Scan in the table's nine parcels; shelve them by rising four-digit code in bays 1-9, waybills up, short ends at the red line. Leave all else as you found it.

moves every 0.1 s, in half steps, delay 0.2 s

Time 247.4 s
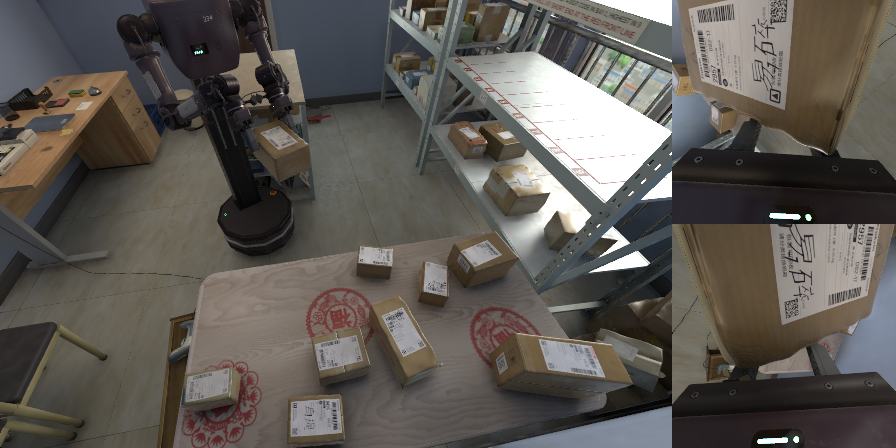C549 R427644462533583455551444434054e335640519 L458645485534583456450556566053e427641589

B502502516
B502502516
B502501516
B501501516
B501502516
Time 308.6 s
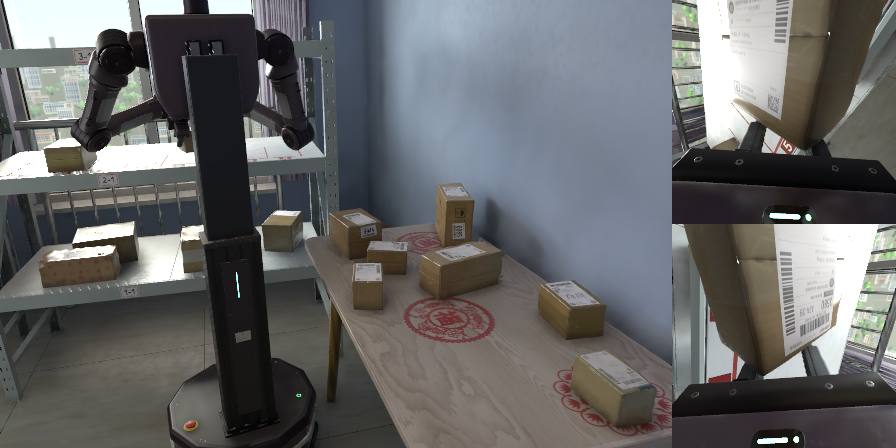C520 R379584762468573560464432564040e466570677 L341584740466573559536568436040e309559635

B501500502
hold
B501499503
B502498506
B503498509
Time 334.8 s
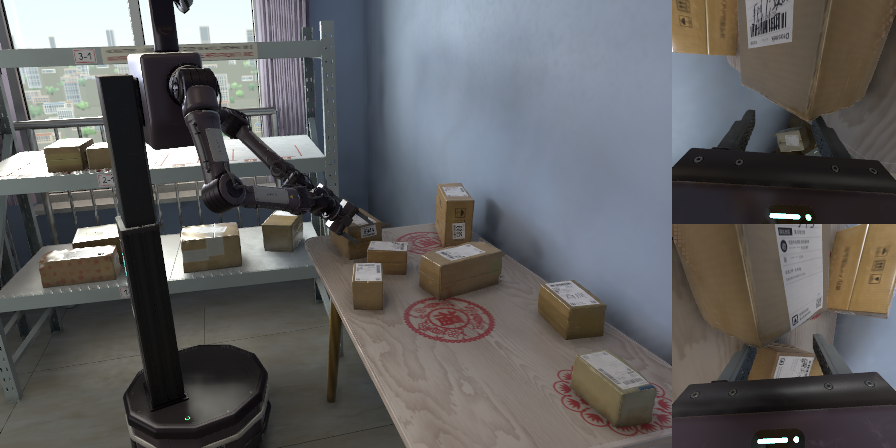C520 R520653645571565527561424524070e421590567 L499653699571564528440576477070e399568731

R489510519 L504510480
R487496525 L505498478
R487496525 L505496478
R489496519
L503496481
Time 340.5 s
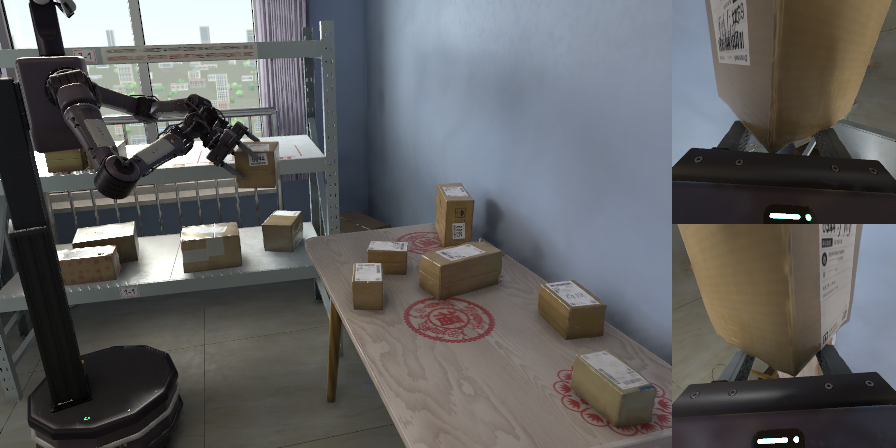C520 R428592644575566500566425501070e355576564 L427592694576565504435576499070e313554742

B500505516
B500505516
B501505516
B501505515
B500504513
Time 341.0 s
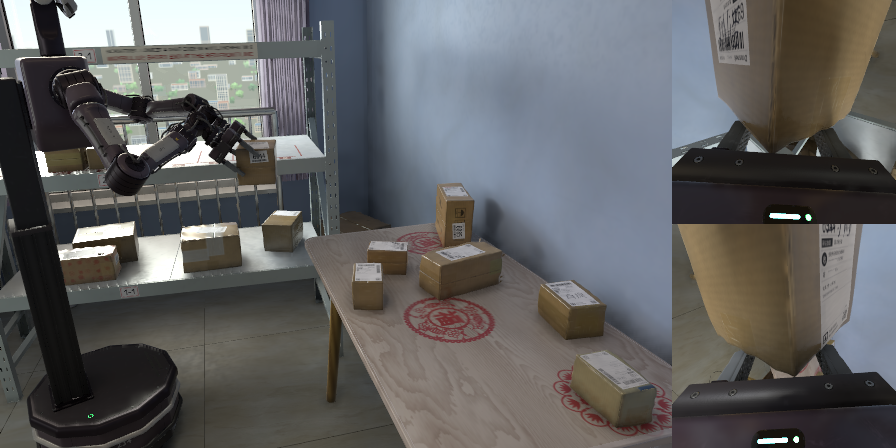C520 R427592656575566504565425505070e358576572 L423592706576565509435576495070e306554747

B500503511
B501503509
B501502507
B500501505
hold
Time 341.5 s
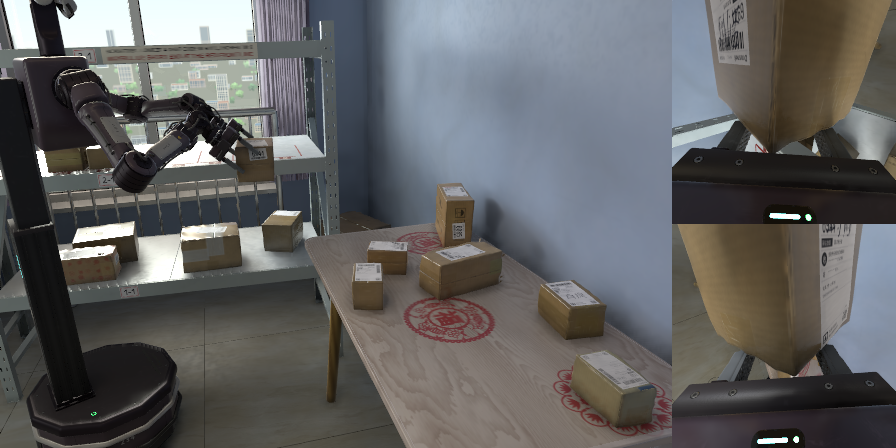C520 R425592665575566508565425508070e360576578 L419592715575565512436576492070e300554750

B500501503
B500502506
B500503510
B501504513
B501504513
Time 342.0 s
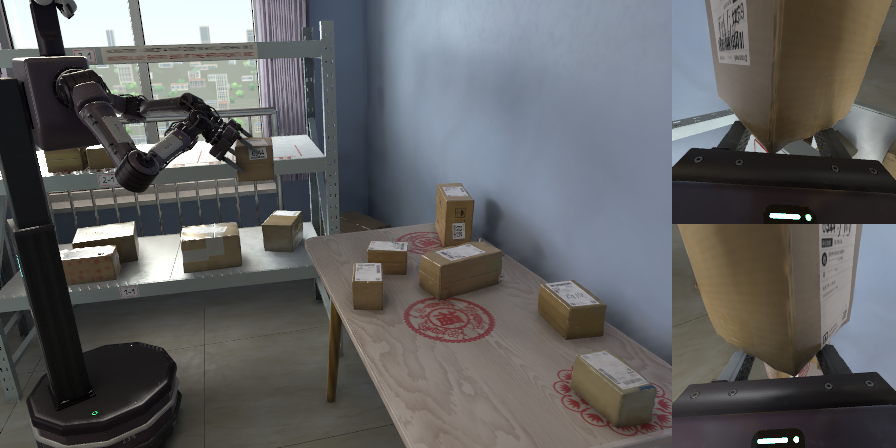C520 R424592669575566509565425510070e361576580 L417592718575565514436576491070e298554751

B500504511
B500502507
hold
hold
hold
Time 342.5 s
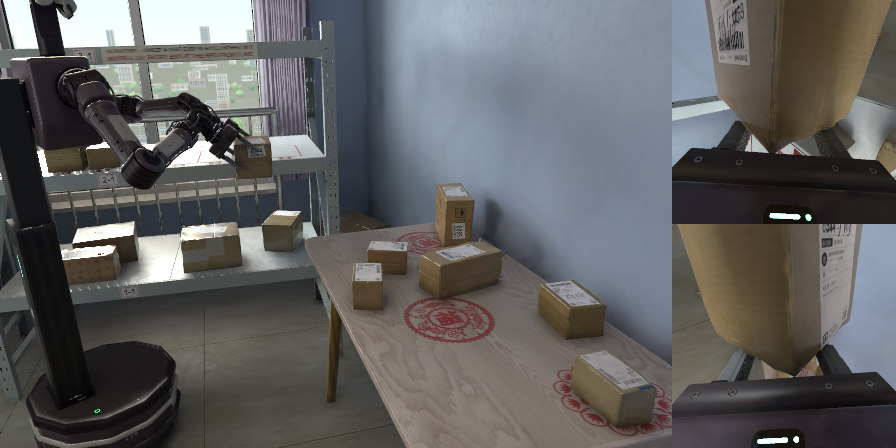C520 R422592677574566512564425513070e363576586 L412593727574565517436576488070e292554754

hold
hold
hold
hold
hold
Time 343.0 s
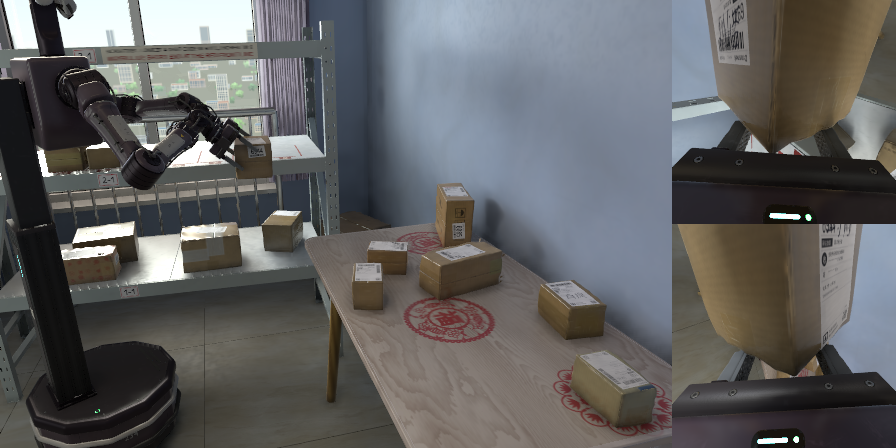C520 R422592677574566512565425512070e363576585 L413592726574565517436576488070e292554754

R499470547 L505470515498504499500
R502450586503500497500 L509450555
R493458607 L500458577
R480478609 L488480579
R471488604 L479488574498504499500
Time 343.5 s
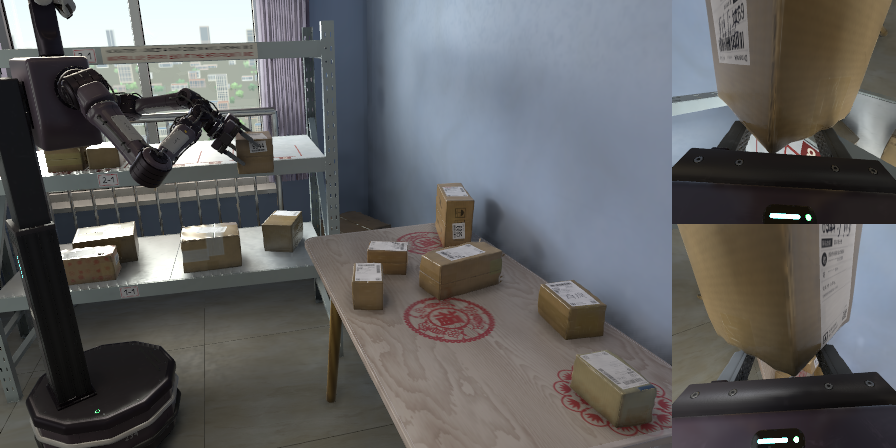C520 R423588684574566512565425512070e368576594 L414588734574565517436576488070e291551756

R467490600 L476490569
R465494599 L474494567
R468496602 L476498571
R467496603 L477500573
R467496603 L477498573
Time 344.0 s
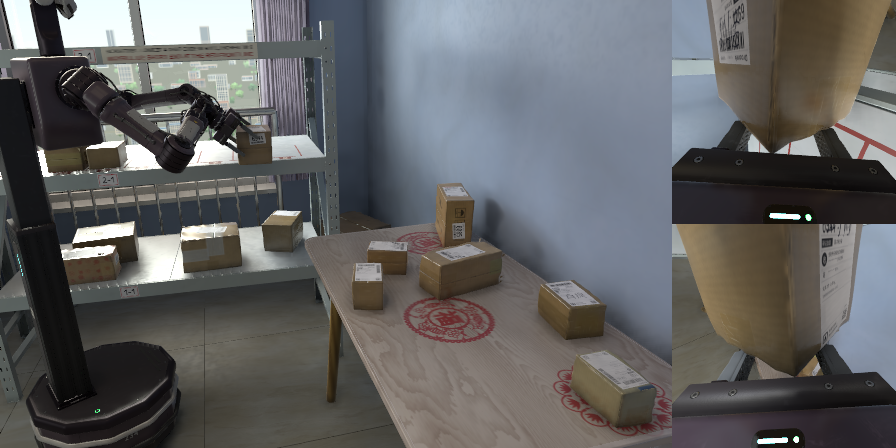C520 R418587711575566511565425512070e377572617 L409587760575565516436576488070e281549764

R467496603 L477498573
R467496603 L476498571
R467496600 L477498570
R468494599 L478498568
R470496593 L484500562
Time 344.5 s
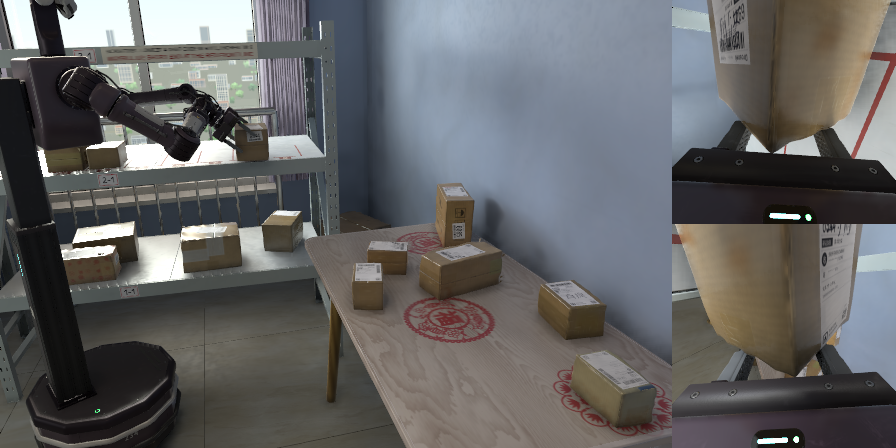C520 R412588736575566511564425512070e375568641 L402588786575565516437576488070e274547769

R472498582 L487502552
R477502567 L492504538
R483504554 L495506525
R487506534 L500508503
R490506515 L505510485
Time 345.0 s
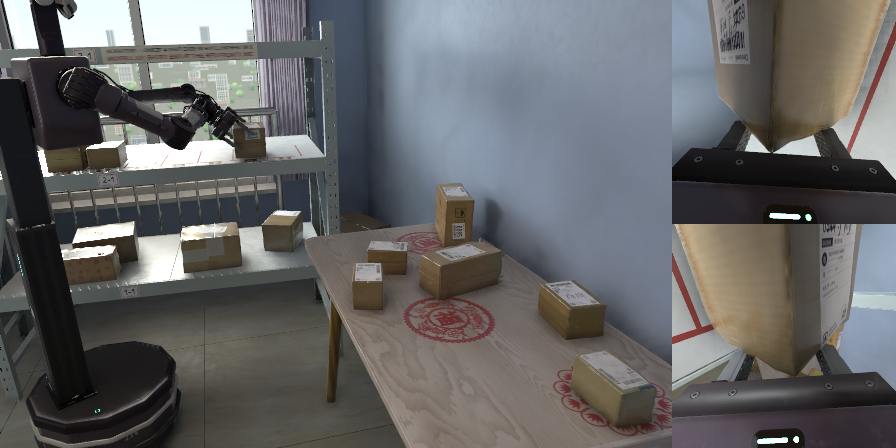C520 R406591758575565511564424512070e365563661 L396590807575564515437576488070e273544770

R492506506 L505508475
hold
hold
R496502505502498501513 L506502474499504502513
hold
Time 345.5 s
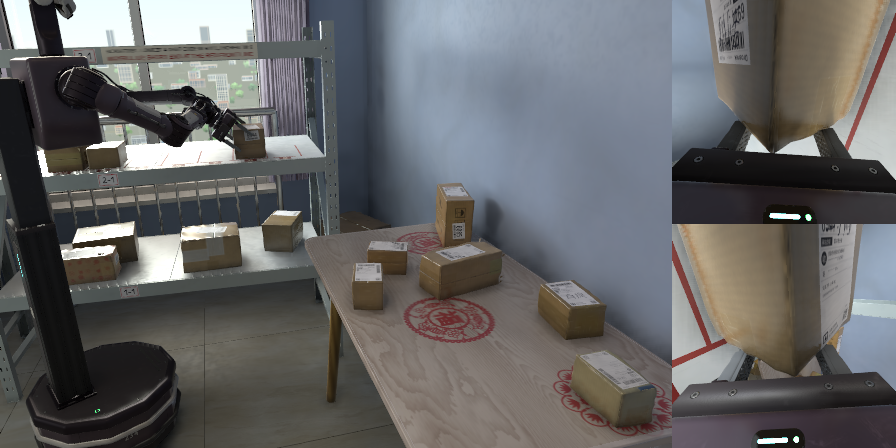C520 R405592762575565512563424512070e363562664 L395592811575564516437577488070e274544769

hold
hold
hold
L508498475
R495496503 L507498477
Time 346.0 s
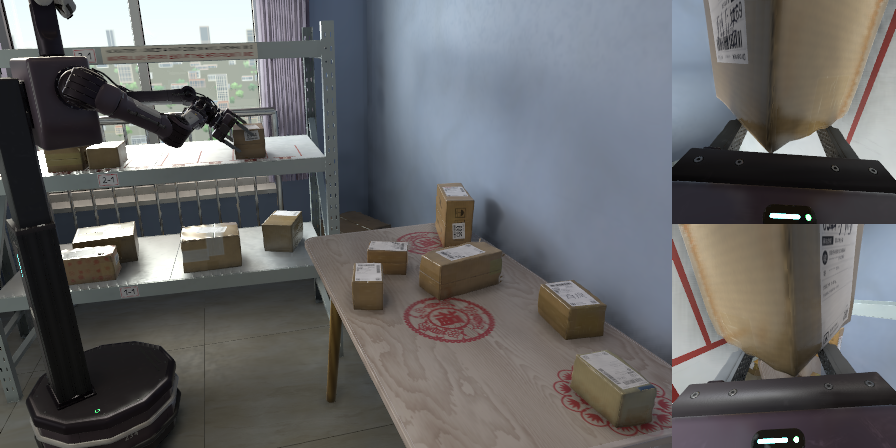C520 R405593762575565512564424512082e363563664 L395593811575564516437577487084e274545769

R497496495 L506496487
R499494483 L504496495
R502492476 L499494507
R503494471 L494492516
R501498480 L494494513
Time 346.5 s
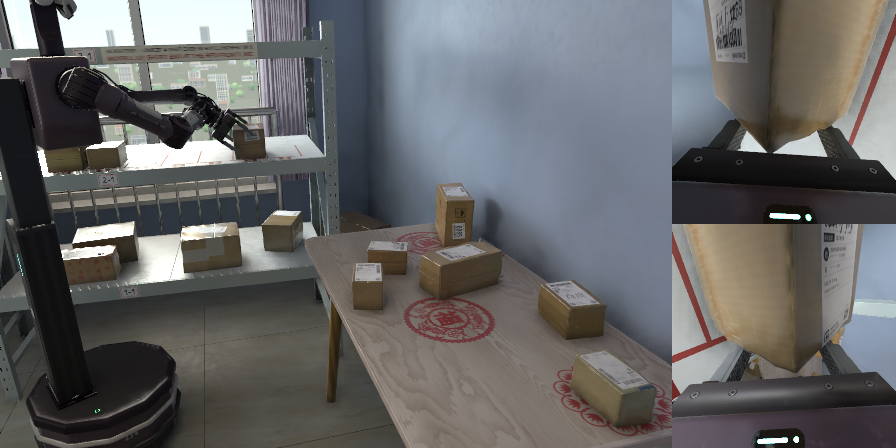C520 R405592760575565513564424512083e364563663 L396593811575564514437576488083e275544769

hold
hold
hold
hold
hold
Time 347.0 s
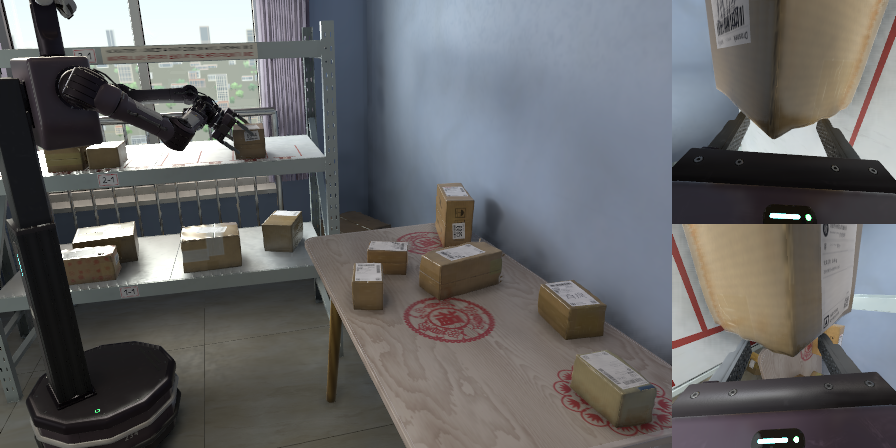C520 R406592757575565513564424512083e366564660 L396592814575564514437577488083e276543769

L499498492
R501496493 L501498490
hold
L498496493
hold
L498498496
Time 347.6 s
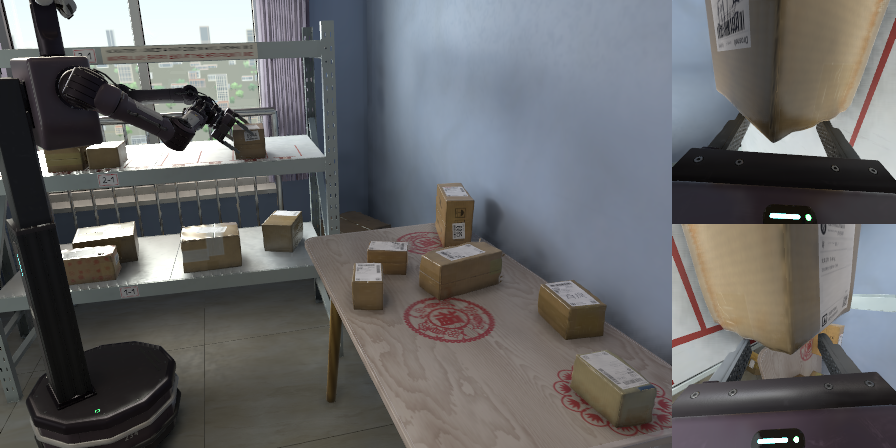C520 R406592757575565513564424512083e366564659 L396592813575564514437576488083e276543769

R500498494 L497496495
R509498471 L473476495
R521498439 L442454497
R529496420 L425442496e427486527
R536498415 L421444491497498500500e431484522
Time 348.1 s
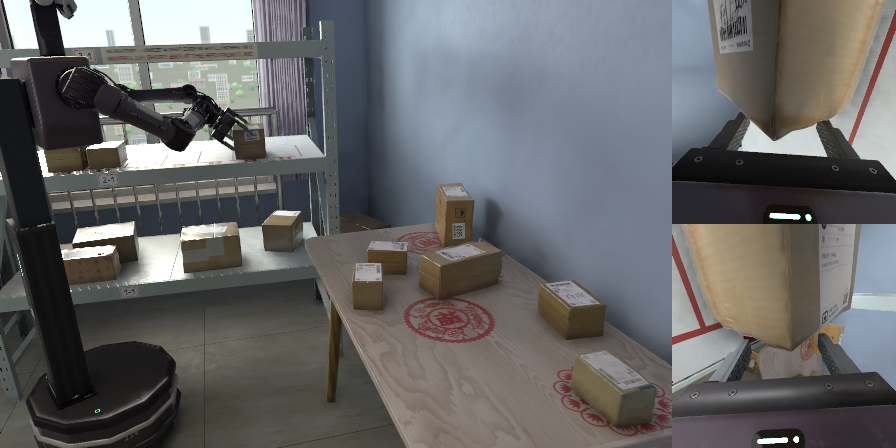C520 R407592755575565513564424512083e367565657 L394591813575564514437576488083e273543770

R553508419 L433468482492494501500e444492513
R572520425 L451494474487490502500
R583526431 L464512469483486504500
R586528434 L469518466482484503500
R586526434 L467520464482486503500
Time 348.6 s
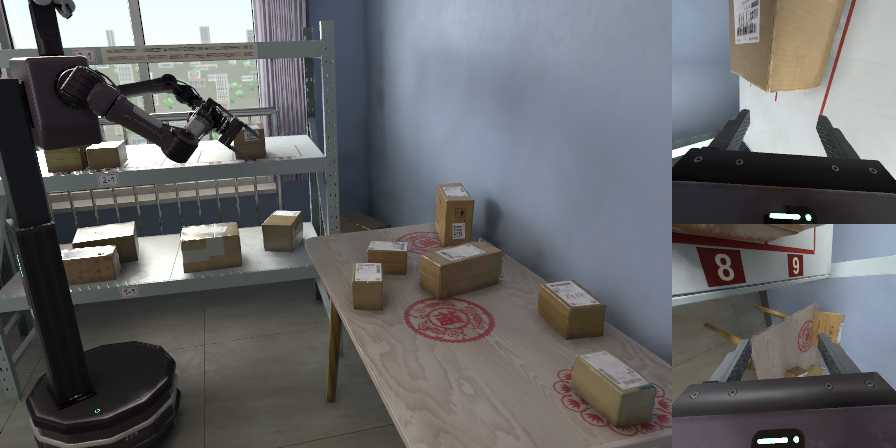C520 R419594734575565513564424512083e374571637 L375581810574566515437575481083e253541775

R583524434e489522464 L467516464482486503500
R581526433e486520470 L466518463482486503500
R580528431e488516474 L465520464482484503500
R571528424499500504500 L465518467480482502500
R557534418499500510525 L461518469479482503527
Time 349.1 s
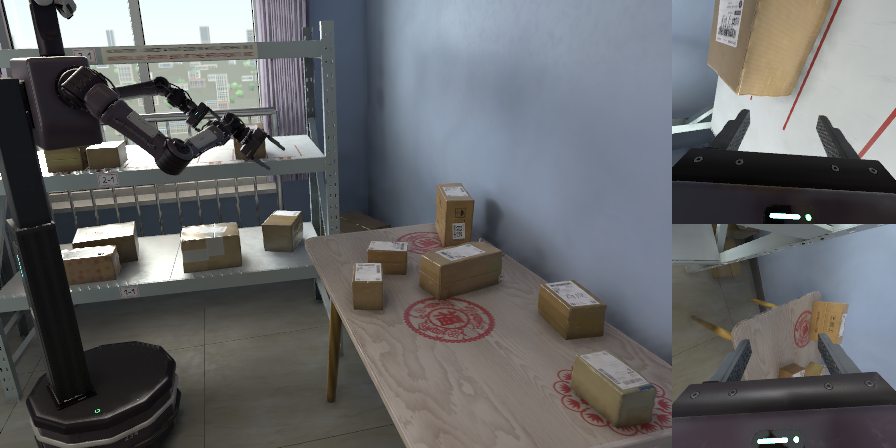C520 R443602716575565513564424512083e372577623 L366586801570570513439568459083e245544775

R536536409500498516500 L454516474476482503500
R515538402499496523500 L450512478473480503500
R496540397498496527500 L449510483475478505500
R485540395498496530500 L451510487476480503500
R481538397498494530500 L451508487476480503500
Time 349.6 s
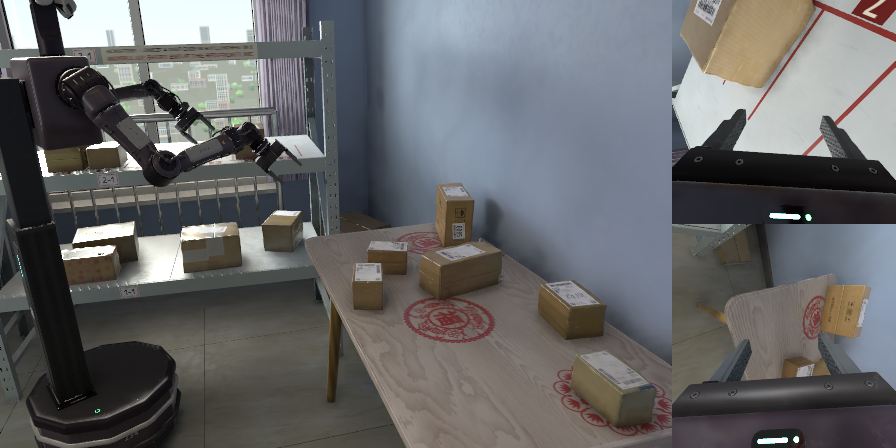C520 R457611695568572513571431514083e364584615 L356591795566574511446557438093e236546774

R479540395498496530500 L449508488475480505500
R478540397497496531500 L451508490475480505500
R478538397497496531500 L452508488475480502500
R479536398497496531500 L451508487475478502500
R479536398497496531500 L451508487475478505500
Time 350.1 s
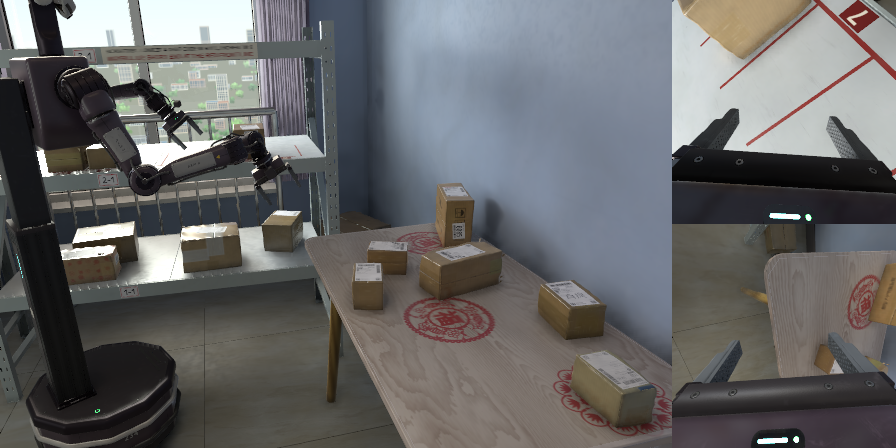C520 R452623664541590515588456519108e350592620 L341594791561579505461535415110e226544772

R478536397497496531500 L451508487475480505500
R478534397497496531500 L452506488476480503500
R478532397497494531500 L451508487476480503500
R479532398498494530500 L454506487476480503500
R486520433499498520500 L468504491485488503500
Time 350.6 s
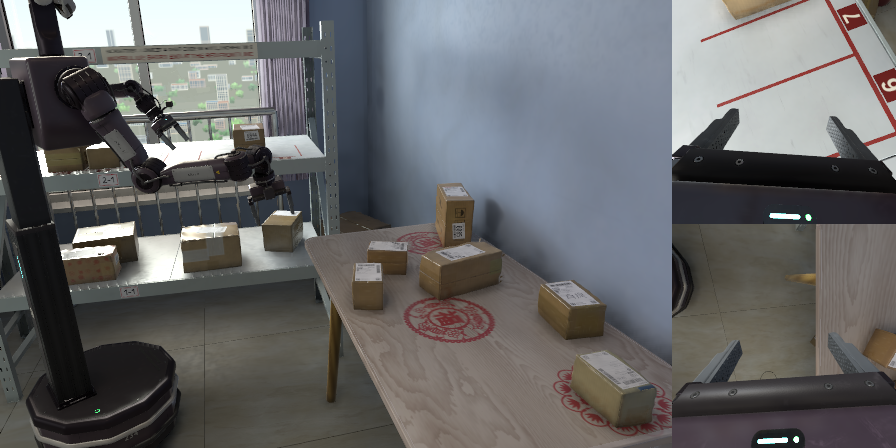C520 R445634636512598514596485524108e353590626 L328597788559581498479512403110e216540769

R494504474 L488500495494496500500
R497498497499500502500
R499498502 L497500500
hold
hold
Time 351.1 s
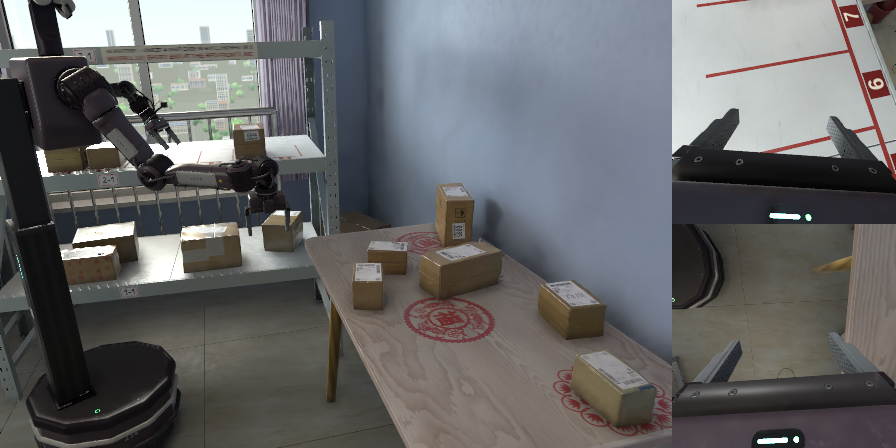C520 R442639621497599513596500527108e359588623 L322598786558581494489500401110e211536768

hold
hold
R497500500 L499500502
hold
hold
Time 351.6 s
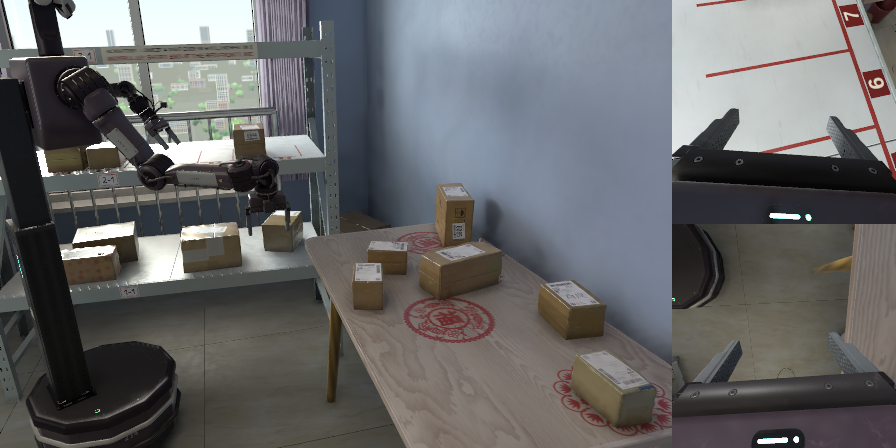C520 R442639621497599513596500527108e359587623 L322598786558582494489500401110e210536768

hold
L497498497
B501497500
B502493500
B502488500
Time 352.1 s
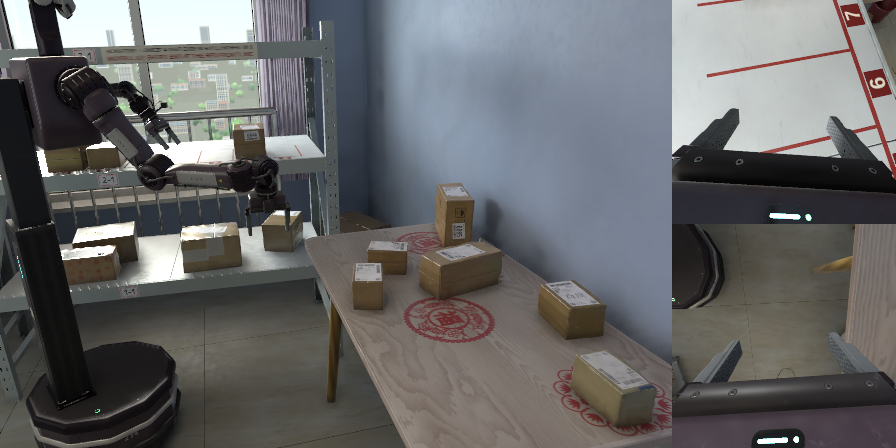C520 R442639621497599513596500527108e359588623 L322598787558582494489500401110e210536768

B503484499
B504480499
B505476500
B506472500
B507468499
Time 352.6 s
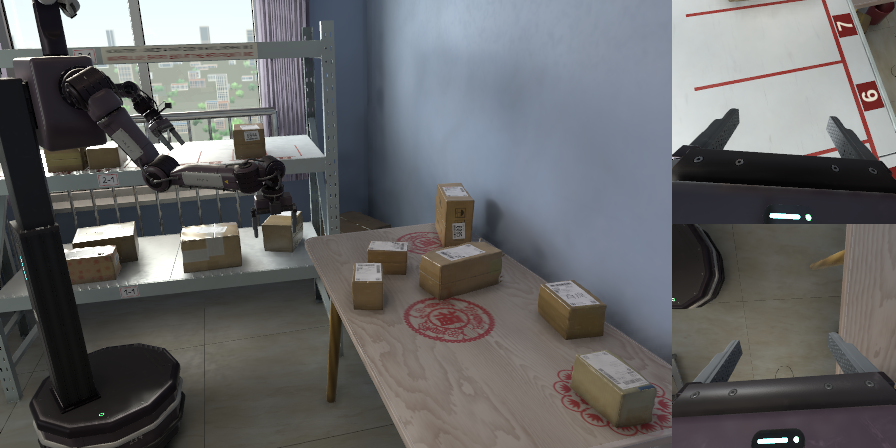C520 R449639616497599513596500527108e364588618 L328598781558581494489500401110e216536763

B508465499
B508461499
B509458499
B510454499
B511451499
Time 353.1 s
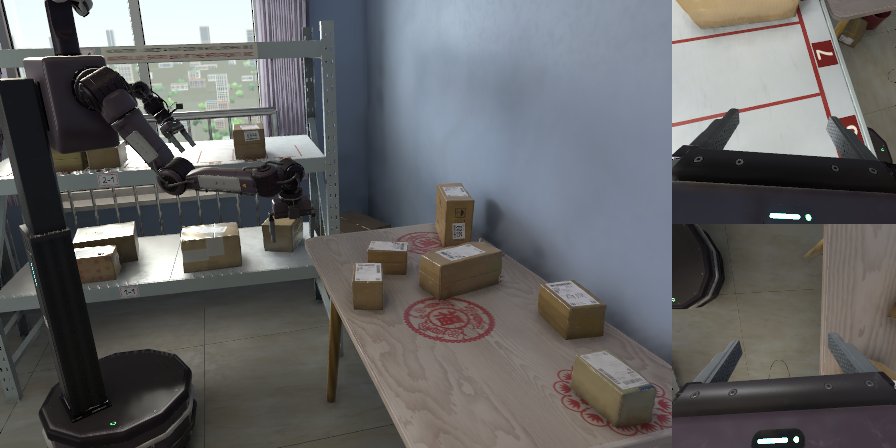C520 R464639603497599513596500527108e379588607 L344598769558581494489500401110e232536752

B511449498
B511446498
B512443499
B513441499
B513439498
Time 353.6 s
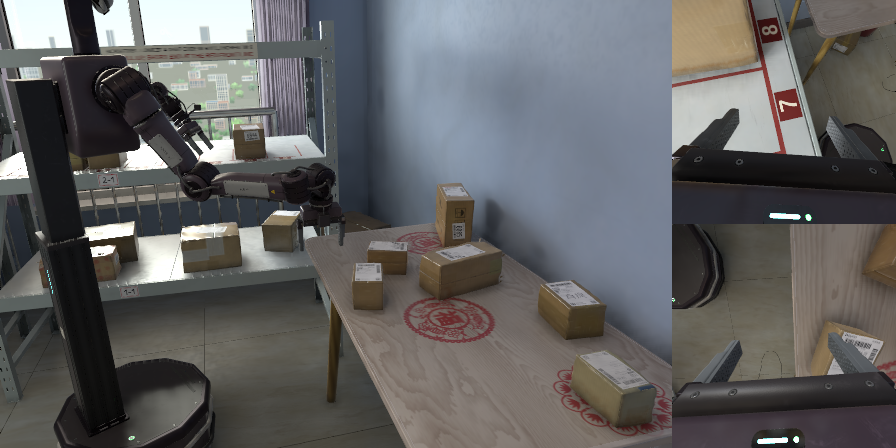C520 R487639585497599513596500526108e401588589 L368598751558581493488500401110e255536735

B513437498
B513436499
B514434499
B514433498
B515432498
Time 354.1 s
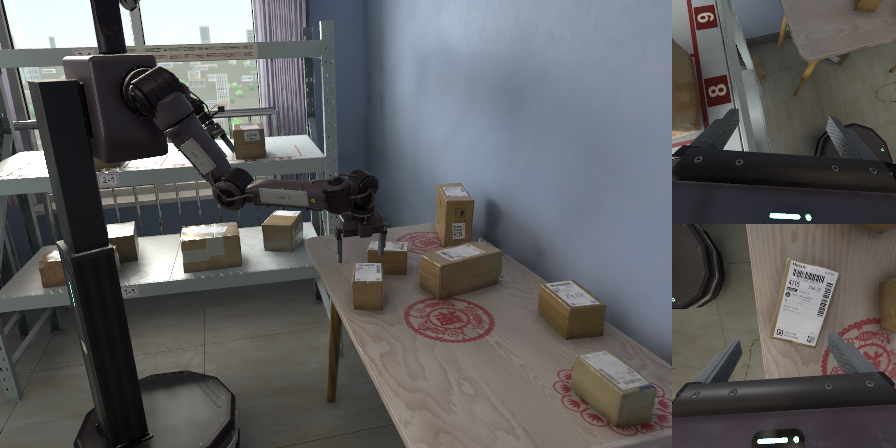C520 R515639562497599513597500526108e429588567 L397598729558582493488500401110e283536714

B515432498
B515432498
B514432498
B514431499
B514432499
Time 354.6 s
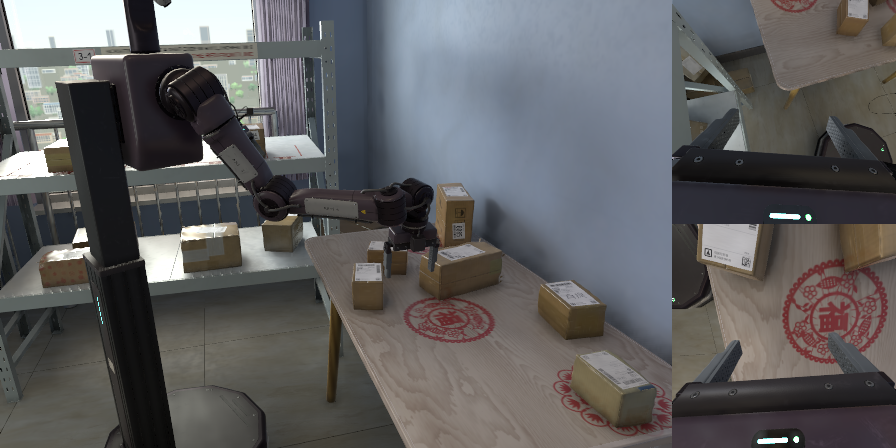C520 R545639536497599513597500525108e459588542 L429598704557582493487500401110e314536690

B515433498
B515434498
B514435498
B513436499
B513438499
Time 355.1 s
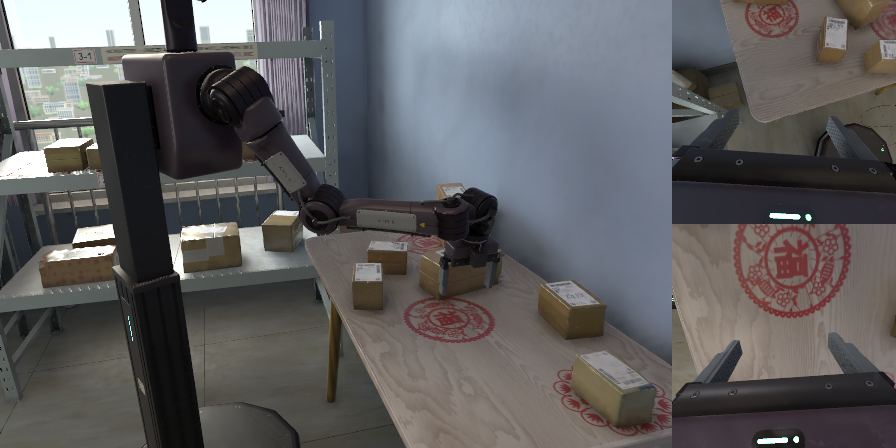C520 R572639513497599513597500525108e489588517 L456598682557582492486500401110e345536666

B513440499
B512442498
B512445498
B511448499
B511450499
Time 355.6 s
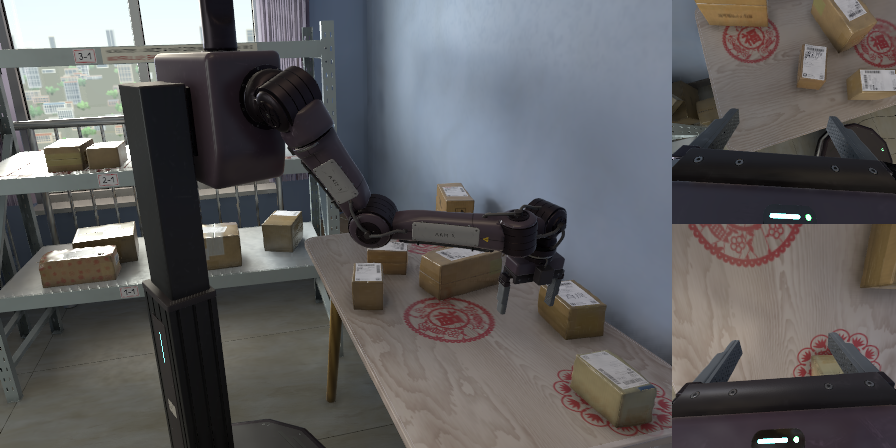C520 R601639488497599513597500524108e516588495 L487598657557582492486500401110e372536644

B510453499
B509457499
B508460499
B508463499
B507467499
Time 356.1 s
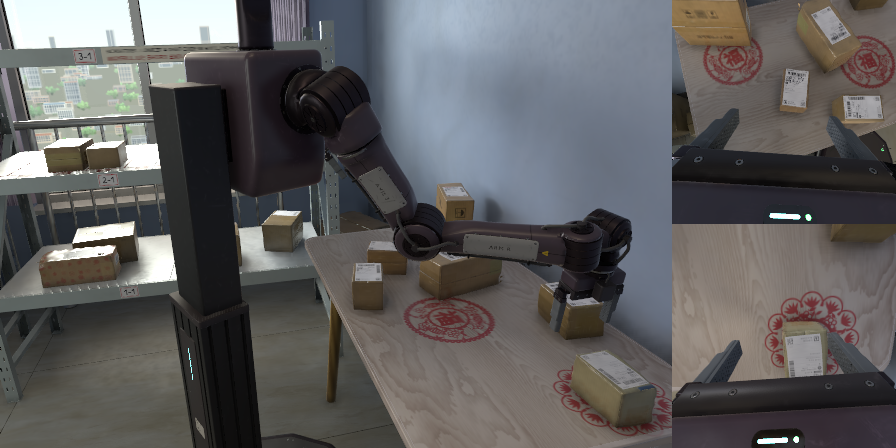C520 R622640470497599513597500524108e537588477 L508598640557582492485500401110e394536627

B506471499
B505475499
B505479500
B504483500
B503487500
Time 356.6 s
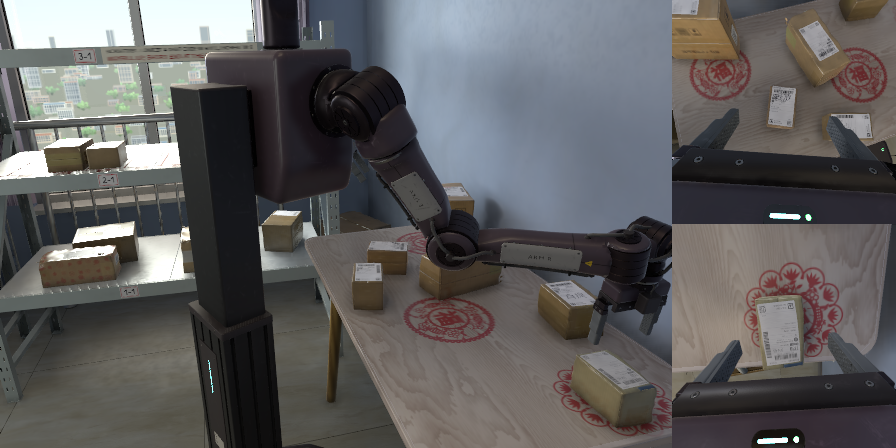C520 R634640460497599513597500523108e550588465 L520598630557582492485500401110e408536616

B502491500
hold
hold
hold
hold
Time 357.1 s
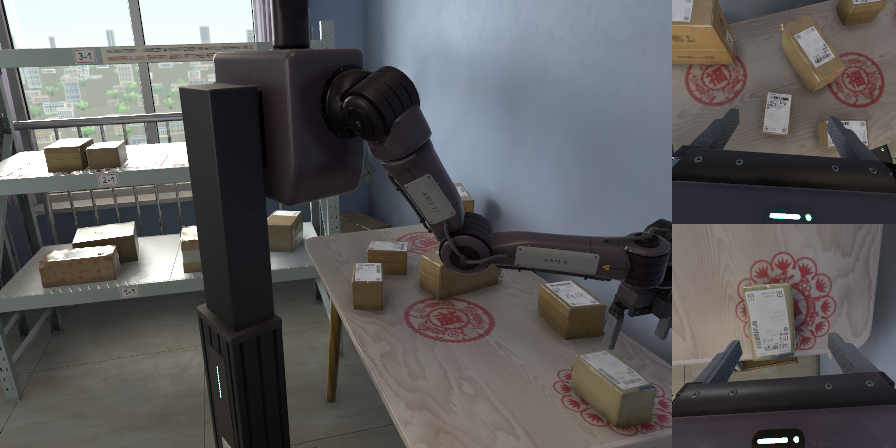C520 R639640455497599513597500523108e556588461 L526598626557582492485501401110e413536612

hold
hold
hold
hold
hold
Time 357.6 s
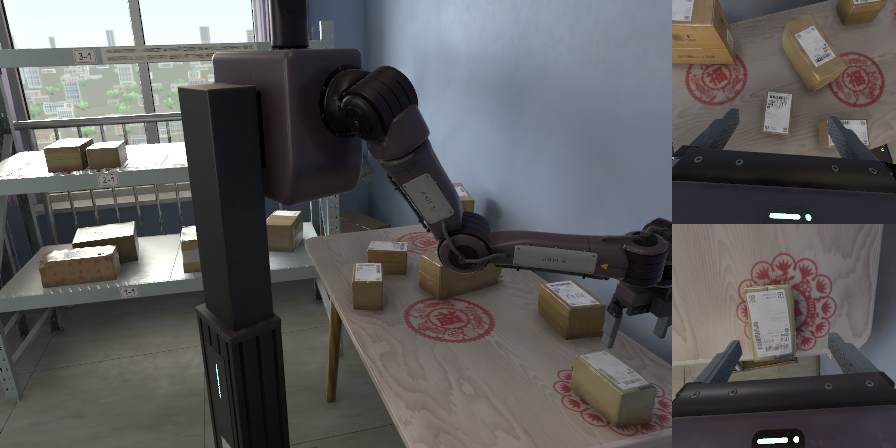C520 R639639456497599513597500523108e555588461 L525598626557582492485500401110e413536612

hold
R498488499e502488497 L498488499e504494501
R498474499e502474497 L498474499e504480501
R498464499e502464497 L497464498e504470501
R498468499e502466497 L497468498e506472502
R498480499e502480497 L498480499e506484502
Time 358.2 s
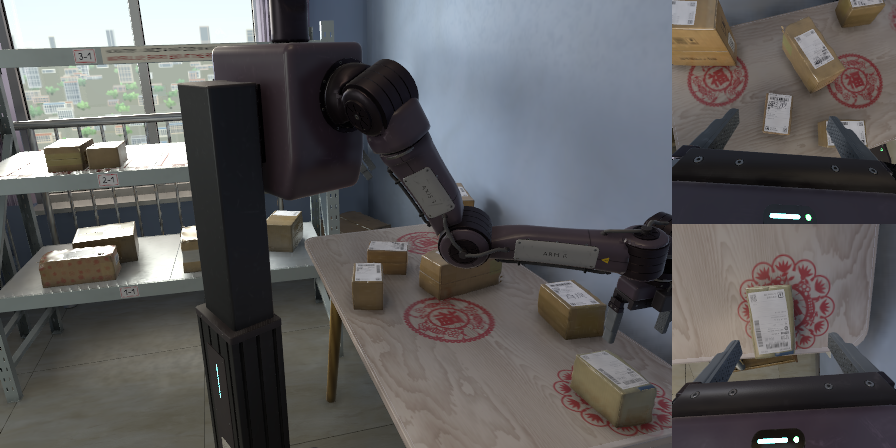C520 R639636456497599513597500523108e555585461 L525594626557581492485500401110e413534612

hold
hold
hold
hold
R496500499 L497506498
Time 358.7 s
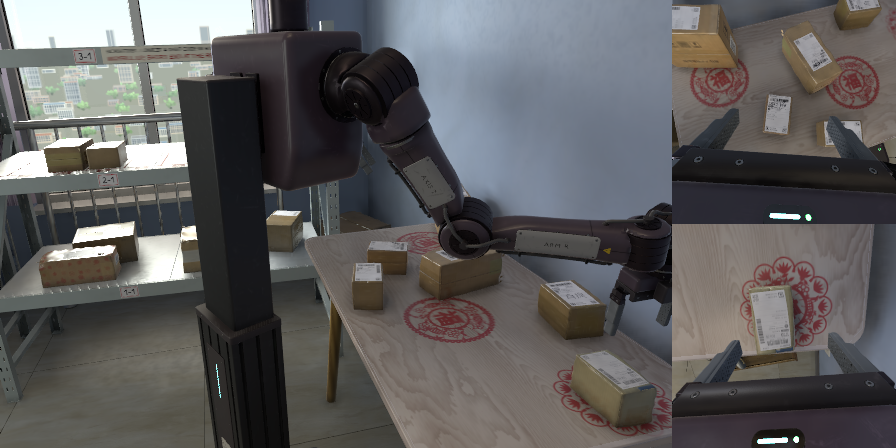C520 R639632456497599513597500523108e555581461 L525591626557582492485500401110e413529612

R492510497 L498540499
R490520497 L500580503
R488522499500502500500 L501596506500502500500
R488522499 L501598506
R487524497 L502596504
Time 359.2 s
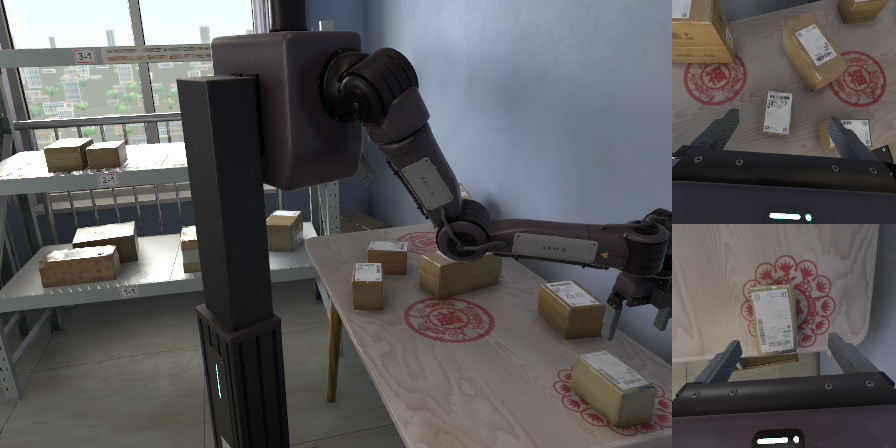C520 R637635455497599513597500523108e554581460 L525603627557582491485500401110e414532612

R487524494498500499500 L500596503
R488522496498502499500 L499596502
R488522496 L500596503501500498500
R487524497 L502596504501502498500
R488522499 L500590503
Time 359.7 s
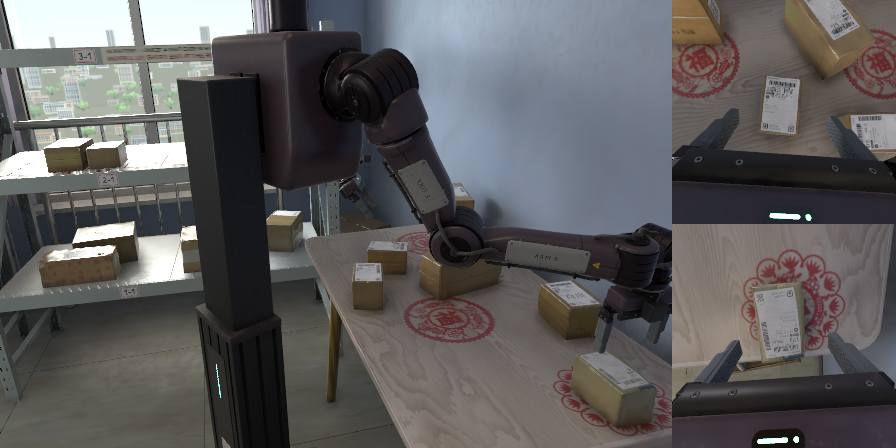C520 R634642455498599512598500522108e551584458 L526630628557582490484500401110e420544610

R494514498 L500554503500500500500
L497516500
R497498498
hold
hold
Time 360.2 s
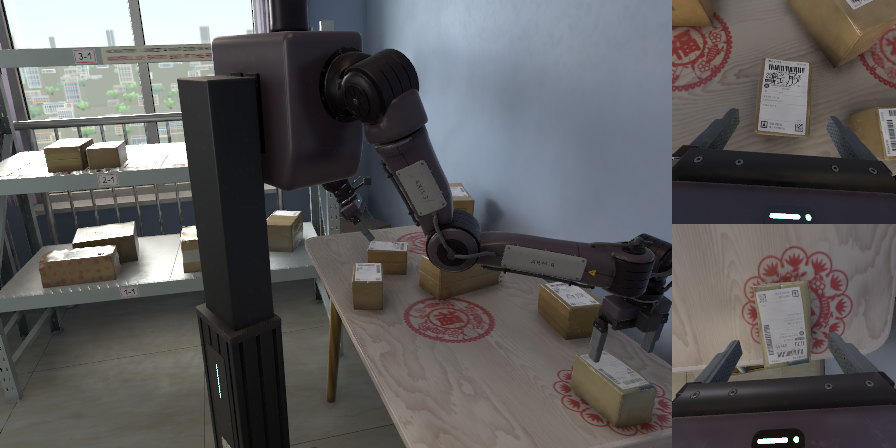C520 R633646455498599512598500522108e549584456 L527646629557581490483500402110e426553608

hold
R500498500 L500498500
R499498502 L500498500
R499498502 L500498500
hold
hold
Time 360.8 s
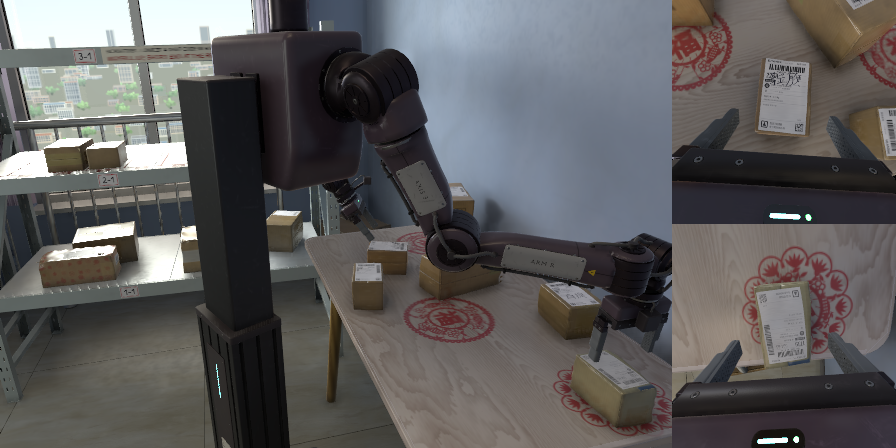C520 R633646455498599512598499522108e549585456 L527646629557581490483500401110e426553608

R498524499499502502500 L517524495
R498550499 L535548492
R498558499 L541554489
R499554502 L536548493
R496552505 L530544491
